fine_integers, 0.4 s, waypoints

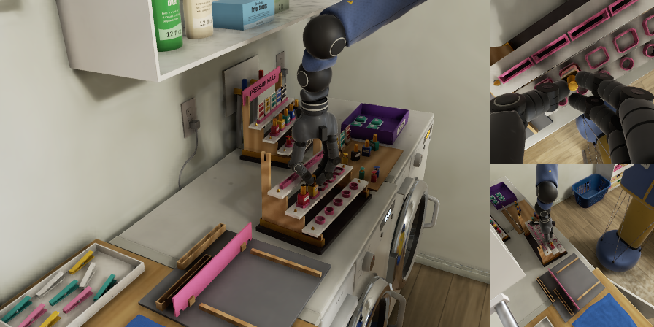R 840 -134 150, -1 -6 -100, -62 -79 5, 1, tips 0 -15 176, 15 13 178, -15 6 176. Camera 431 815 720, 48 -75 -46, -85 -53 -4
84041,-13407,15018,29140,-10035,160,149,0,-1451,17626,1517,1284,17824,-1517,611,17632

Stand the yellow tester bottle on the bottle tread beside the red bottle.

84026,-13453,14722,29144,-10036,165,218,0,-1556,17626,1517,1394,17832,-1517,811,17632
